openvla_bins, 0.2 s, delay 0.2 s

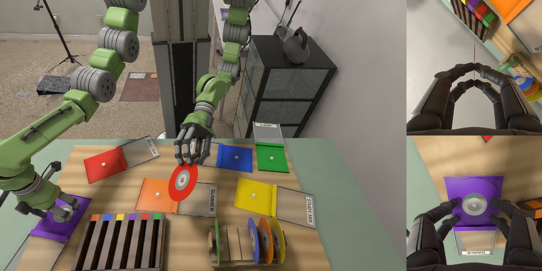R -426 222 620, -4 67 74, 98 16 -9, 58, tips 19 -37 146, 18 37 148, -18 38 147, -18 -37 147. L -42 72 573, -27 88 -39, 68 46 57, 0, tips 18 6 146, 18 -6 146, -18 -6 146, -18 6 146. Base. Camera 662, 4 -67 -75

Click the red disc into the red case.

128 128 128 128 128 128 117 128 128 128 128 128 128 128 128 128 128 128 128 128 128 128 128 128 128 0 128 128 128 128 128 128 128 128 128 128 128 128 128 128 128
